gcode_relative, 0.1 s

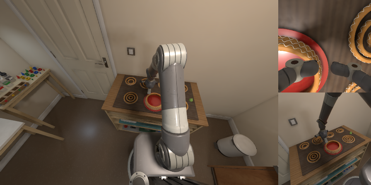R 646 46 99, 16 -2 -99, 98 -15 16, 18, tips 0 -22 158, 30 125 157, 0 20 160, -30 124 157. Base. Camera 15 156 872, 61 0 -79, 0 -100 0

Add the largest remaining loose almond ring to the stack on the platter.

G91 G1 X19.7 Y5.7 Z-4.0 A0.0 B0.2 C-0.1 S18.1
